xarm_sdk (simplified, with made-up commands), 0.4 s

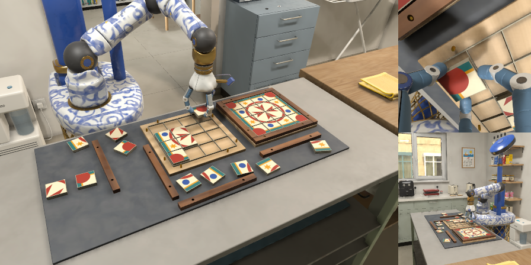R 350 331 59, 1 -1 -100, 50 -87 1, 51, tips 0 -35 147, 24 14 146, -32 20 147. Base. Camera 1181 -119 680, -70 37 -61, 46 89 1
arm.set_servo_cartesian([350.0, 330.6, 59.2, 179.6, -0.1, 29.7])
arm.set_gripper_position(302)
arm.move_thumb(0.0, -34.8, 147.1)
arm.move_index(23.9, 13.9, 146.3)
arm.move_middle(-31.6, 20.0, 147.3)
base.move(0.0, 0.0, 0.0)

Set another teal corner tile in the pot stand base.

arm.set_servo_cartesian([347.8, 333.2, 57.9, 179.9, -0.1, 29.7])
arm.set_gripper_position(210)
arm.move_thumb(0.0, -27.5, 146.1)
arm.move_index(22.4, 12.8, 145.9)
arm.move_middle(-24.4, 11.1, 145.2)
base.move(-0.1, 0.1, 0.0)
